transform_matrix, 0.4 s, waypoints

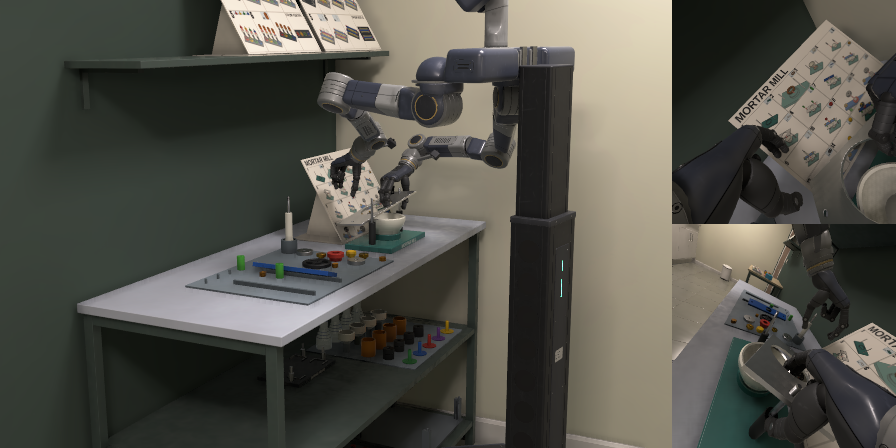R 518 -250 114, -10 26 -96, 22 95 23, 62, tips 15 9 124, 24 88 125, 6 84 125, -10 41 61, -22 40 55. L 593 -82 181, 20 -5 -98, -94 25 -21, 58, tips 15 -11 125, 24 -83 125, 6 -84 125, -10 -40 66, -21 -39 59. Base. Camera -1114 2170 644, 60 -77 -20, -79 -61 -1
right matrix: -0.970 0.222 -0.100 0.518 0.190 0.948 0.257 -0.250 0.152 0.230 -0.961 0.114; gripper: 0.062; thumb: 0.015 0.009 0.124; index: 0.024 0.088 0.125; middle: 0.006 0.084 0.125; ring: -0.010 0.041 0.061; little: -0.022 0.040 0.055
left matrix: -0.257 -0.945 0.203 0.593 -0.966 0.252 -0.050 -0.082 -0.004 -0.209 -0.978 0.181; gripper: 0.058; thumb: 0.015 -0.011 0.125; index: 0.024 -0.083 0.125; middle: 0.006 -0.084 0.125; ring: -0.010 -0.040 0.066; little: -0.021 -0.039 0.059
base: 0.000 0.000 0.000

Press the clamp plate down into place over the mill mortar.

right matrix: -0.969 0.220 -0.109 0.517 0.187 0.949 0.255 -0.250 0.159 0.227 -0.961 0.110; gripper: 0.057; thumb: 0.015 0.011 0.124; index: 0.024 0.082 0.126; middle: 0.006 0.083 0.125; ring: -0.011 0.041 0.071; little: -0.021 0.038 0.058
left matrix: -0.257 -0.945 0.202 0.593 -0.967 0.252 -0.049 -0.082 -0.004 -0.208 -0.978 0.181; ring: -0.011 -0.041 0.066; little: -0.021 -0.039 0.060
